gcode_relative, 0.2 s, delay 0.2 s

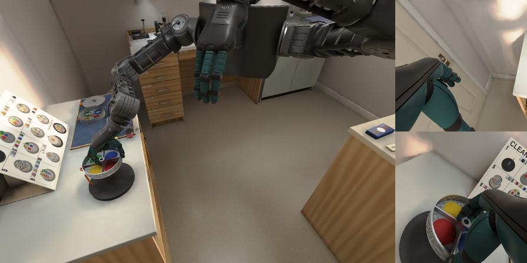R 580 -299 985, 4 0 -100, 69 -72 2, 67, tips 15 5 125, 25 84 126, 5 90 125, -10 43 56. L 520 81 1339, 0 0 -100, -100 0 0, 96, tips 15 12 123, 21 -106 124, 4 -106 125, -13 -107 122. Base. Camera 872 220 1537, -66 -34 -67, -42 91 -4

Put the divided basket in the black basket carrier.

T1 G91 G1 X0.0 Y0.0 Z0.0 A0.0 B0.0 C0.0 S52.1
